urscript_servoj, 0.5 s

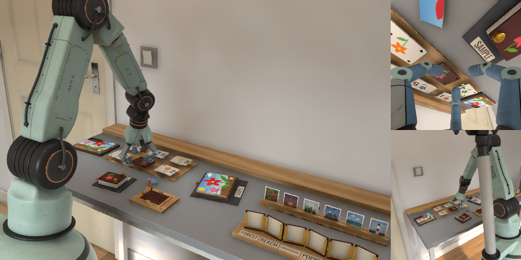R joints 2 8 129 29 26 -136, 376 37 853, 16 20 -97, -34 93 13, 47, tips 0 -32 133, 28 16 133, -27 16 132. Torso joints 182. Base. Camera -587 -695 1427, 83 43 -36, 47 -88 3
servoj([0.0364, 0.1444, 2.2499, 0.5029, 0.4506, -2.3796])
rq_move(171)
set_thumb([0.000, -0.032, 0.133])
set_index([0.028, 0.016, 0.133])
set_middle([-0.027, 0.016, 0.132])
set_torso([0.182])
set_base([0.000, 0.000, 0.0000])

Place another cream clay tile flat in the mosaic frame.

servoj([0.2497, 0.1559, 2.3324, 0.7109, 0.3860, -2.5670])
rq_move(170)
set_index([0.027, 0.016, 0.133])
set_middle([-0.027, 0.015, 0.132])
